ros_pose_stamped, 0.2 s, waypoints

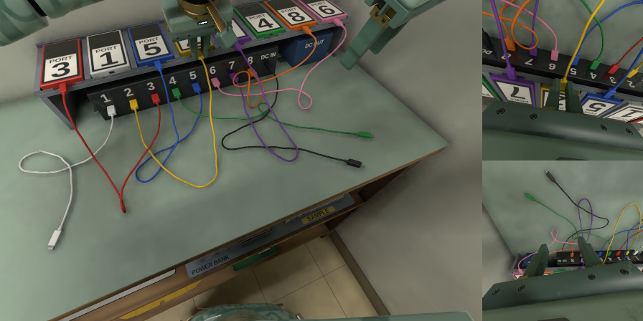R 502 -200 1032, 22 15 -96, -56 83 0, 55. L 659 63 943, 38 14 -92, -35 94 0, 11. Base. Head -3 57. Camera 197 -4 1223, 54 -3 -84, -5 -100 0
right_pose: {position: {x: 0.5021, y: -0.2004, z: 1.0321}, orientation: {x: -0.293, y: 0.947, z: 0.039, w: 0.129}}
right_gripper: {position: 0.0553}
left_pose: {position: {x: 0.6592, y: 0.0633, z: 0.9433}, orientation: {x: -0.173, y: 0.963, z: 0.035, w: 0.202}}
left_gripper: {position: 0.0113}
base: {forward: 0.0000, left: 0.0000, turn_left: 0.000}
head: {pan: -0.049, tilt: 0.999}

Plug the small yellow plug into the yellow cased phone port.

right_pose: {position: {x: 0.5028, y: -0.2002, z: 1.0327}, orientation: {x: -0.293, y: 0.947, z: 0.039, w: 0.129}}
left_pose: {position: {x: 0.6558, y: 0.0624, z: 0.9425}, orientation: {x: -0.173, y: 0.963, z: 0.035, w: 0.206}}
left_gripper: {position: 0.0003}
base: {forward: -0.0002, left: 0.0000, turn_left: -0.001}
head: {pan: -0.033, tilt: 0.987}
